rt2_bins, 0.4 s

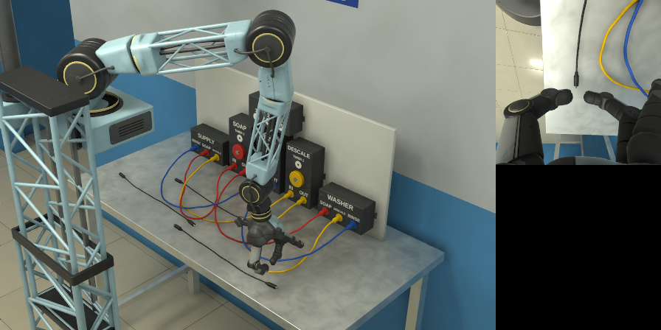R 373 -376 74, 8 -12 -99, 99 13 6, 17, tips 0 -22 158, 30 125 157, 0 19 160, -30 125 157. Camera -898 -1564 1382, 62 62 -48, 71 -71 0

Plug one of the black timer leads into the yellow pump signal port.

0 129 130 115 128 128 128 226 128 128 128 128 128 128 128 128 128 128 128 128
